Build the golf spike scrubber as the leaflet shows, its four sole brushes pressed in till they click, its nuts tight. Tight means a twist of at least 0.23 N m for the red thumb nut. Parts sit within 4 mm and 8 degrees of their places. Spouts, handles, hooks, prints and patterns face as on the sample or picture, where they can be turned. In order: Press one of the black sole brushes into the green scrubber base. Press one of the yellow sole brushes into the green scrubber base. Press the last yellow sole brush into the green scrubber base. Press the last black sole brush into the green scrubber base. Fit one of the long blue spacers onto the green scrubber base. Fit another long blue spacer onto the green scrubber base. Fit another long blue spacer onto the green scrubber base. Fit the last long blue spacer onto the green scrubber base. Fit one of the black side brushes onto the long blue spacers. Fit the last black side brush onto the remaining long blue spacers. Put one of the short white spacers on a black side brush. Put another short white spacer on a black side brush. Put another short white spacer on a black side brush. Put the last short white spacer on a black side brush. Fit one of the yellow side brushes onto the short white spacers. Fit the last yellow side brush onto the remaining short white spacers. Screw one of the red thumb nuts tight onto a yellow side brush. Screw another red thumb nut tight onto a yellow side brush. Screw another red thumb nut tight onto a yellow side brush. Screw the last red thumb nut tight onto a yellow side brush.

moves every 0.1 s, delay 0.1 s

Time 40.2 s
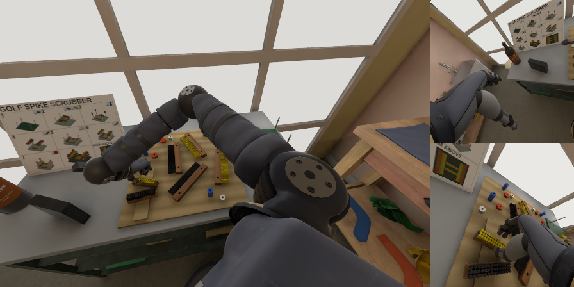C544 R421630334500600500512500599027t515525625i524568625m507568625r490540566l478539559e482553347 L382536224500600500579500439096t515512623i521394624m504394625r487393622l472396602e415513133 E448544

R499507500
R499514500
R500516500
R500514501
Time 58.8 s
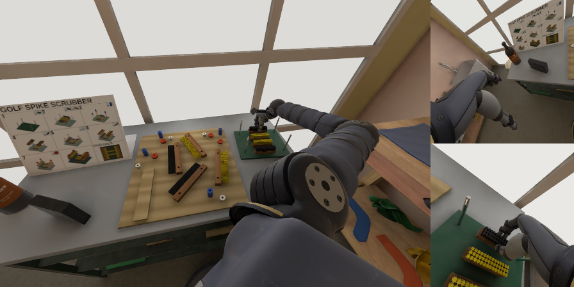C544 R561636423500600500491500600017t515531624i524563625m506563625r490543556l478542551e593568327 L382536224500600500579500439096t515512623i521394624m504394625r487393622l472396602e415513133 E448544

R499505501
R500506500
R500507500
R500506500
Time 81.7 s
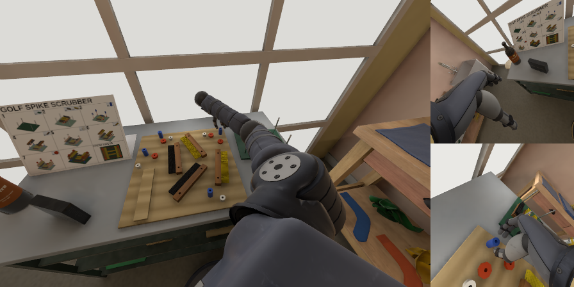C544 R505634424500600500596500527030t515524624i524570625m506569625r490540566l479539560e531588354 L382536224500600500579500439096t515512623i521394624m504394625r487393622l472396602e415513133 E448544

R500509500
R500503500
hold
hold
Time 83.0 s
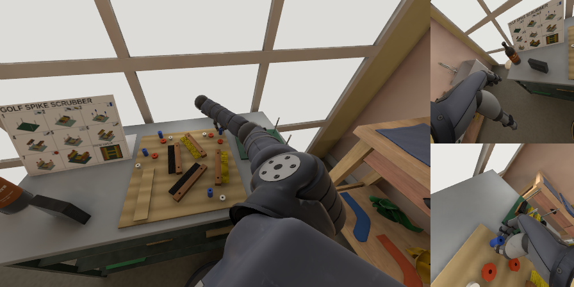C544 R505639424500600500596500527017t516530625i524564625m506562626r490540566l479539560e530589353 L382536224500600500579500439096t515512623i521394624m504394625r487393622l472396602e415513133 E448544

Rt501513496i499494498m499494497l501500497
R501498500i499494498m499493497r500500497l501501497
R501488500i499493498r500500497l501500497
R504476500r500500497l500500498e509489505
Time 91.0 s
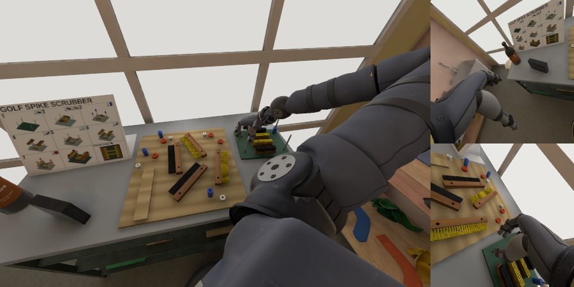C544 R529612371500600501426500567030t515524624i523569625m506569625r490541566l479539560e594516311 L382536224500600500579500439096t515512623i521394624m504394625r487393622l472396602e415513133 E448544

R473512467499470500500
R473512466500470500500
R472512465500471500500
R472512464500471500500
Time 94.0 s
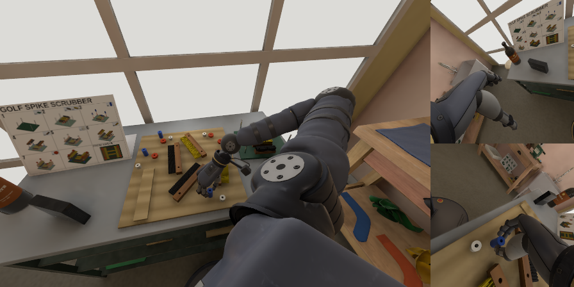C544 R492639324500600500419500442020t515529624i523565625m506564625r490541566l479539560e579553343 L382536224500600500579500439096t515512623i521394624m504394625r487393622l472396602e415513133 E448544

Rt500499500i500496500m500499500
Ri500495500
Ri500495500
Rt501507499i500500499m500497499l500500499
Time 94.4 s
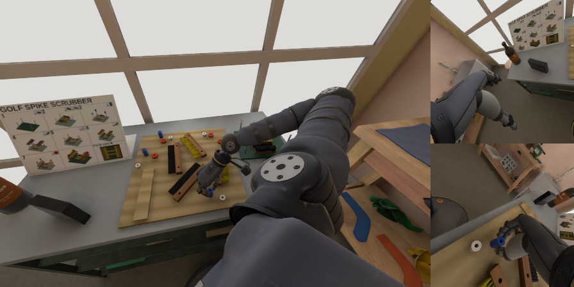C544 R492639324500600500419500442019t515528625i523561626m506563626r490541566l479539560e579553343 L382536224500600500579500439096t515512623i521394624m504394625r487393622l472396602e415513133 E448544

Rt501513497i500499499m500495498r500500497l501500498
R500498500t501509498i500500499m500497499l501500497
R501488501i499497499m500496499r500500497
R504476503500501501500t500508498i499496499m500495498r500500497l501500497
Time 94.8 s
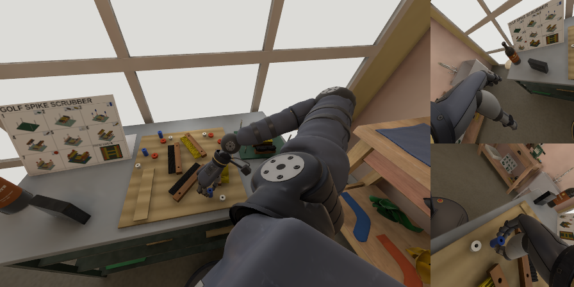C544 R492638324500600500419500442016t515531624i524562625m506562625r490540563l479539557e579553343 L382536224500600500579500439096t515512623i521394624m504394625r487393622l472396602e415513133 E448544

R517472510500503500500i499495499m500494498r500500497
R531474519500504500500t500509498r500500497l501501498
R541479525500506500500t501510497r500500497l500500498e530477462
R545484528499507500500t501512496i499495498l500500498
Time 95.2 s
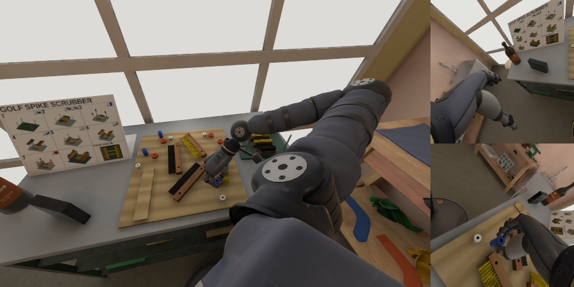C544 R501626330500600501416500446015t515531624i524561625m506561625r490540560l480539554e588544335 L382536224500600500579500439096t515512623i521394624m504394625r487393622l472396602e415513133 E448544

R545487529499507500500t501513496i499494498m500494497r500501498l500501498
R545488530500507500500
R544488530500506499500t501512497m500493497r499501498l500501499
R545488529500506499500r499501498l500501499
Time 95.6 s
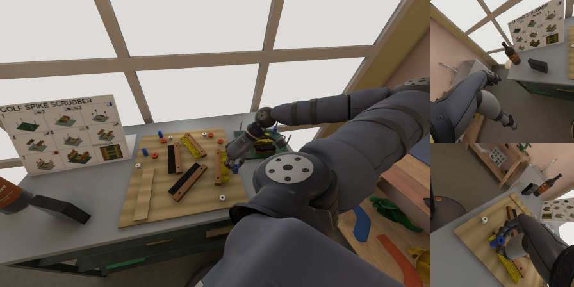C544 R521620343499600500410499456015t515532624i524561625m506561625r490541558l479540552e598537318 L382536224500600500579500439096t515512623i521394624m504394625r487393622l472396602e415513133 E448544

R545488529500507499500
R545488529500507500500
R545488529500507500500
R545487529500507499500
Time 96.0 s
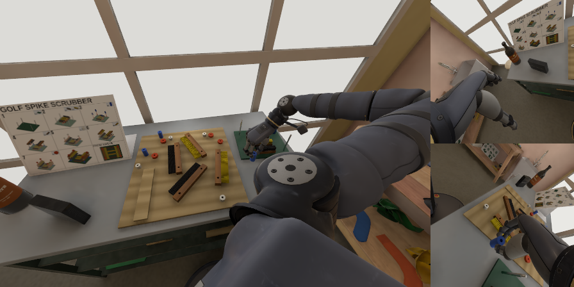C544 R541615356499600500406499465015t515532624i524561625m507561625r490542556l479541551e603536309 L382536224500600500579500439096t515512623i521394624m504394625r487393622l472396602e415513133 E448544

R545487529500507499500
R545488529500506499500
R545488529500506499500
R544488529500507499500
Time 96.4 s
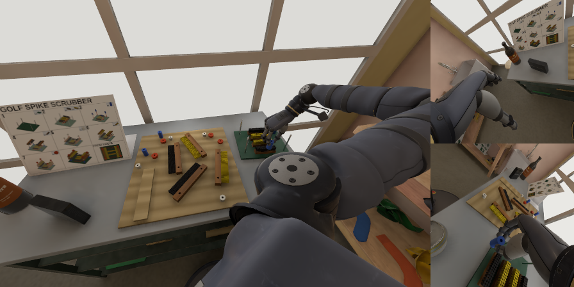C544 R561609368500600500403499474015t515532624i524561625m507561625r490542556l479541551e604537307 L382536224500600500579500439096t515512623i521394624m504394625r487393622l472396602e415513133 E448544

R544488529500507499500
R545487529500507500500
R545487529500507500500
R542491528500506499500e488504524
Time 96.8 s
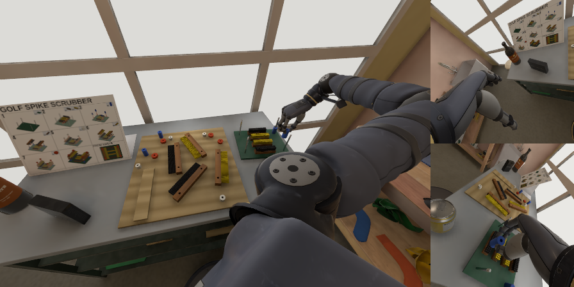C544 R580604381499600500401499485015t515532624i524561625m507561625r490542556l479541551e602540312 L382536224500600500579500439096t515512623i521394624m504394625r487393622l472396602e415513133 E448544

R528503519501504499500
R513514510501502499500
R505512504500501499500
hold
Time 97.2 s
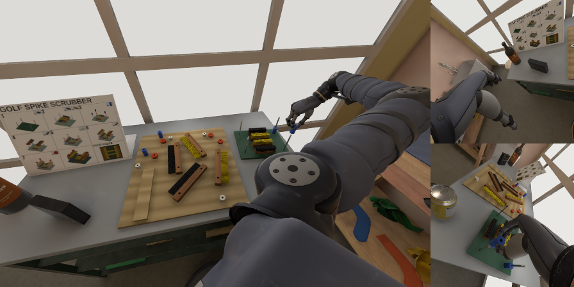C544 R591606388499600500400499490015t515532624i524561625m507561625r490542556l479541551e599543319 L382536224500600500579500439096t515512623i521394624m504394625r487393622l472396602e415513133 E448544

hold
hold
R500503500
R500507501e501508500
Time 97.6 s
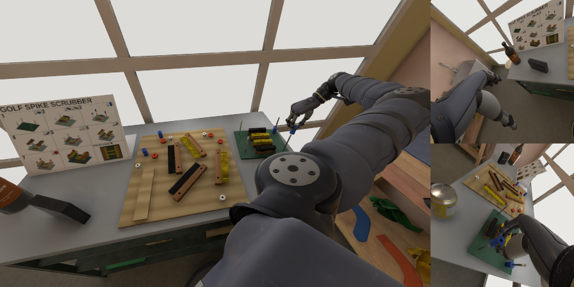C544 R591606388500600500400500490015t515532624i524561625m507561625r490542556l479541551e598543320 L382536224500600500579500439096t515512623i521394624m504394625r487393622l472396602e415513133 E448544

R499508501e501508500
R500507500e501507499
R500506500
R500505500
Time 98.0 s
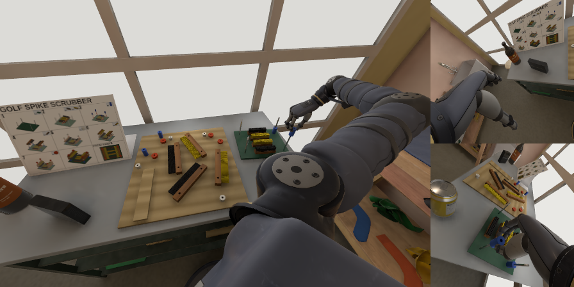C544 R591609388500600500400500490015t515532624i524561625m507561625r490542556l479541551e599546320 L382536224500600500579500439096t515512623i521394624m504394625r487393622l472396602e415513133 E448544

hold
hold
hold
R500511500
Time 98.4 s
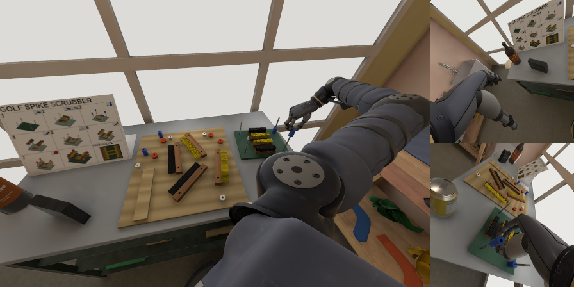C544 R591610388500600500400500490015t515532624i524561625m507561625r490542556l479541551e599547321 L382536224500600500579500439096t515512623i521394624m504394625r487393622l472396602e415513133 E448544

R500523499
R500532500
R500538500e498519506
R499541500e497522506 Le500500499
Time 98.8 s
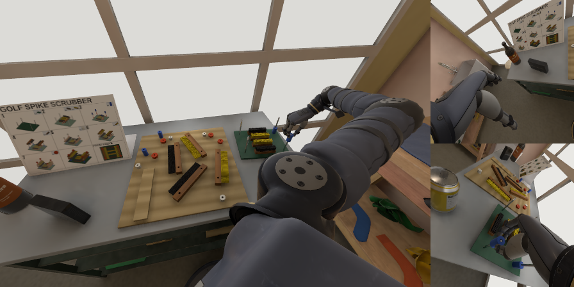C544 R591621388500600500400500490015t515531624i524561625m507561625r490542556l479541551e598550322 L382536224500600500579500439096t515512623i521394624m504394625r487393622l472396602e415513133 E448544

R500539500e495522506
R500531500e495518505
R500521500e497517501
R500510500e499510499
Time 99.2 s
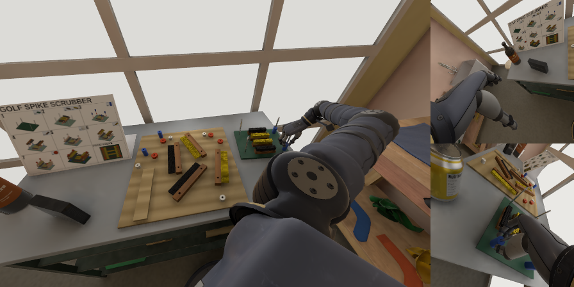C544 R591636388500600500400500490015t515531624i524561625m507561625r490542556l479541551e596559325 L382536224500600500579500439096t515512623i521394624m504394625r487393622l472396602e415513133 E448544

R500503500e499501500
Re499498500
hold
hold
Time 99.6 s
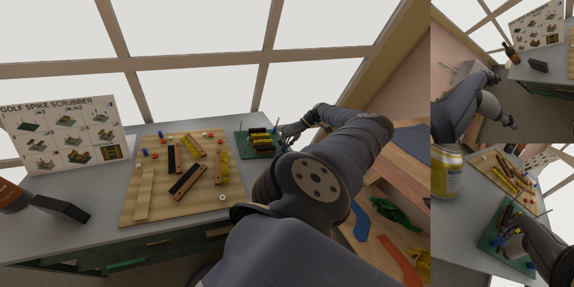C544 R591638389500600500400500490015t515531624i524561625m507561625r490542556l479541551e596562326 L382536224500600500579500439096t515512623i521394624m504394625r487393622l472396602e415513133 E448544

R500501500t501510498i499496499m500496499r500501500l500501500
R500500500t500503499i500499499m500498499l500501500
R500499500t500499500i500501500m500501500r500499500l500499500
R500497500t500498500i500502500m500502500r500499500l500499500
R500487500t500497500i500503500m500503500
R500474499t500496500i500504500m500504500
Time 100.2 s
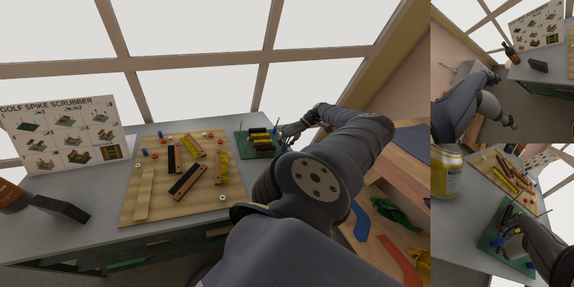C544 R591637388500600500400500490018t515529625i524562625m507562625r490541556l478541551e596561325 L382536224500600500579500439096t515512623i521394624m504394625r487393622l472396602e415513133 E448544

R500459499t500495500i500506500m500506500r500499504l500500503
R498449499t500497500r500499503l501499503
R489449499r500499507l501499506
R477457499500501500500l501499504
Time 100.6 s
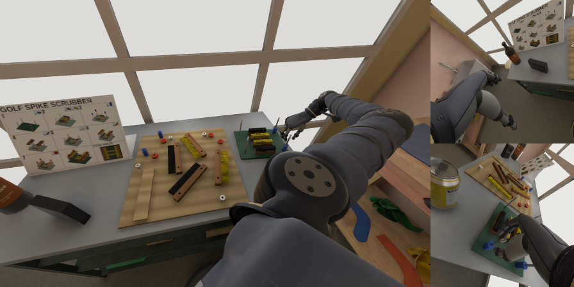C544 R590621388500600500400500490029t515524625i524568625m507568625r490540559l478540554e599555321 L382536224500600500579500439096t515512623i521394624m504394625r487393622l472396602e415513133 E448544

R462475499500502500500l501499504
R449491498500503500500r500500502l500500502
R443498497500503501500r500500502l500500502
R443500497500503501500
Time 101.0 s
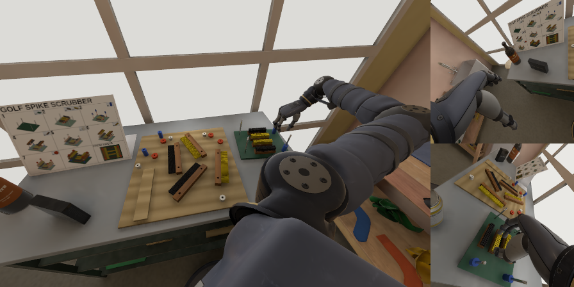C544 R575609388501600500400501493030t515524625i524569625m507569625r490540565l479539559e601551316 L382536224500600500579500439096t515512623i521394624m504394625r487393622l472396602e415513133 E448544

R443500498500504501500
R443500498500504501500
R444500497500503500500
R444500497500503500500
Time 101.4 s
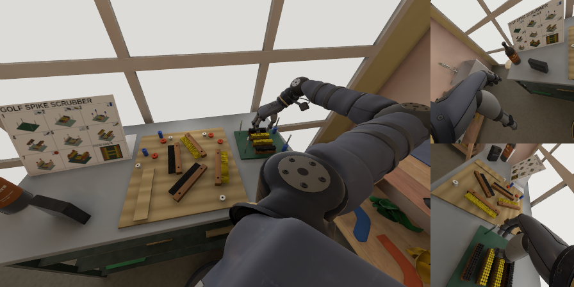C544 R550609387500600500400500498030t515524625i524569625m507569625r490540566l478539560e601550318 L382536224500600500579500439096t515512623i521394624m504394625r487393622l472396602e415513133 E448544

R443500498500503501500
R443501498500503501500
R444502498500503500500
R444504497500503500500
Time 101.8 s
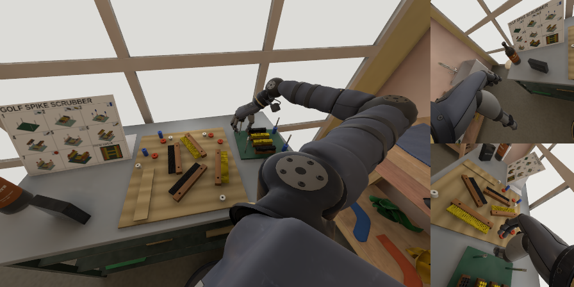C544 R525609386500600500400500503030t515524625i524569625m507569625r490540566l478539560e596549326 L382536224500600500579500439096t515512623i521394624m504394625r487393622l472396602e415513133 E448544

R444504498500503501500
R444504498500503501500
R444503497501503500500
R444504497501503500500
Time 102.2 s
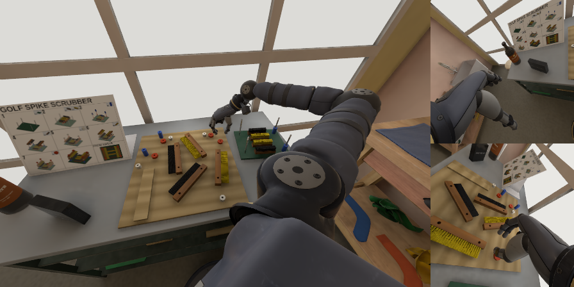C544 R501611384500600499400500507030t515524625i524569625m507569625r490540566l478539560e586551337 L382536224500600500579500439096t515512623i521394624m504394625r487393622l472396602e415513133 E448544

R444504498500503501500
R444504498500503501500
R444504497500503500500
R444504498501503500500
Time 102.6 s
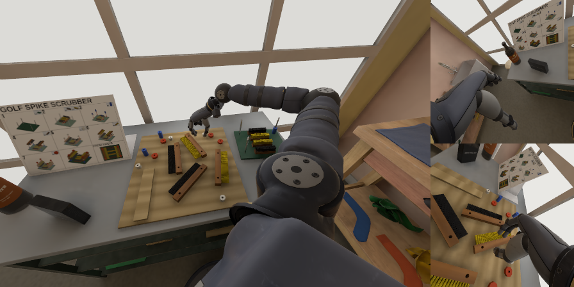C544 R476613383500600500401500512030t515524625i524569625m507569625r490540566l478539560e571556349 L382536224500600500579500439096t515512623i521394624m504394625r487393622l472396602e415513133 E448544

R444504498501504500500
R444504497500504500500e453506517
R444503497500503501500e451505514
R444503498501503501500
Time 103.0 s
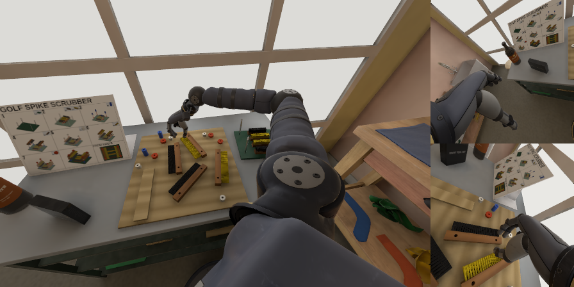C544 R451615382501600499401501517030t515524625i524569625m507569625r490540566l478539560e551560358 L382536224500600500579500439096t515512623i521394624m504394625r487393622l472396602e415513133 E448544

R444504497501503500500
R444504498500503500500
R444504498500503500500
R445507498501503501500
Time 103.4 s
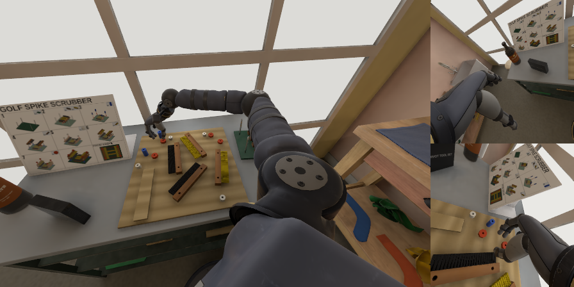C544 R427616381500600499402500521030t515524625i524569625m507569625r490540566l478539560e528563361 L382536224500600500579500439096t515512623i521394624m504394625r487393622l472396602e415513133 E448544

R453517498501503501500
R464529498
R481532500e477512492
R495528501
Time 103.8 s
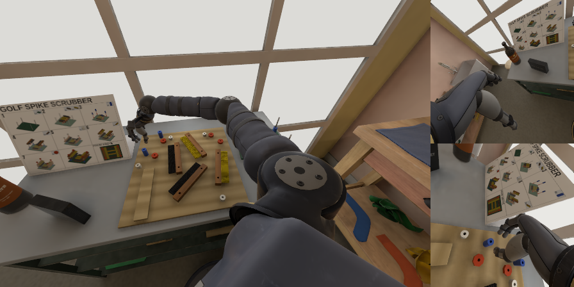C544 R406623380500600500403500525030t515524625i524569625m507569625r490540566l478539560e507568358 L382536224500600500579500439096t515512623i521394624m504394625r487393622l472396602e415513133 E448544

R502516501
hold
R501500500
hold
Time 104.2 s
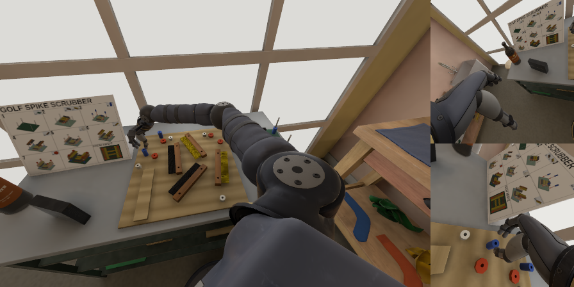C544 R404631380500600500403500525030t515524625i524569625m507569625r490540566l478539560e504571356 L382536224500600500579500439096t515512623i521394624m504394625r487393622l472396602e415513133 E448544

R500502500
R501508501
R501514501
R501517500
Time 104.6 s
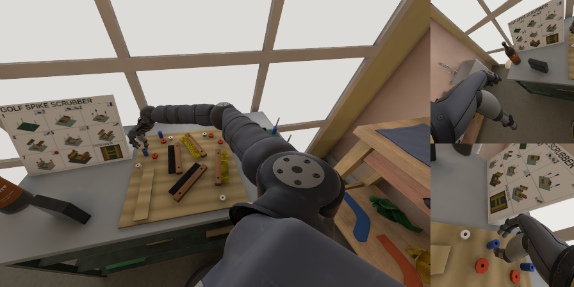C544 R405633380500600500403500525030t515524625i524569625m507569625r490540566l478539560e505572356 L382537224500600500579500439096t515512623i521394624m504394625r487393622l472396602e415513133 E448544

R500516500
R500510500
hold
hold
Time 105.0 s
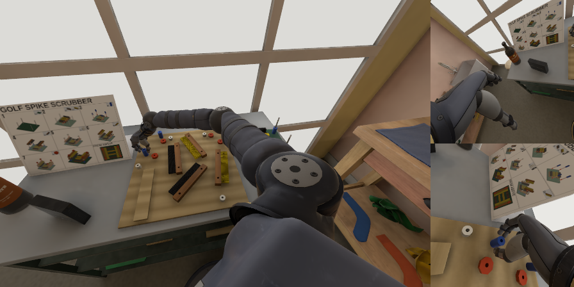C544 R405639380500600500403500525030t515524625i524569625m507569625r490540566l478539560e504575355 L382536224500600500579500439096t515512623i521394624m504394625r487393622l472396602e415513133 E448544

hold
Rt500506499i500496500m500495500
hold
Rt500505500i500496500m500495500
Rt500503500i500496500m500495500
